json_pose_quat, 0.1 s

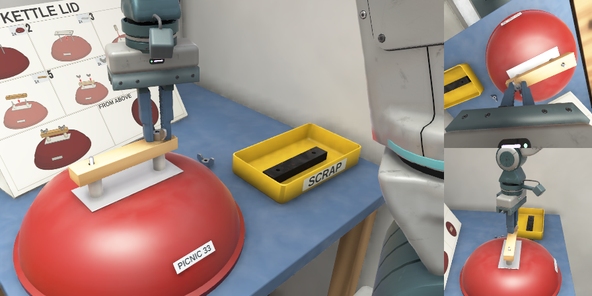R 470 -55 149, -1 0 -100, 39 92 0, 14. Base. Camera 50 234 408, 62 -61 -49, -70 -72 2
{"arm": {"position": [0.470, -0.055, 0.149], "rotation": [0.003, -0.198, -0.980, -0.001], "gripper": 0.014}, "base": [0.000, 0.000, 0.000]}

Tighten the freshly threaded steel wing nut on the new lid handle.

{"arm": {"position": [0.471, -0.055, 0.150], "rotation": [0.007, -0.421, -0.907, -0.001], "gripper": 0.000}}
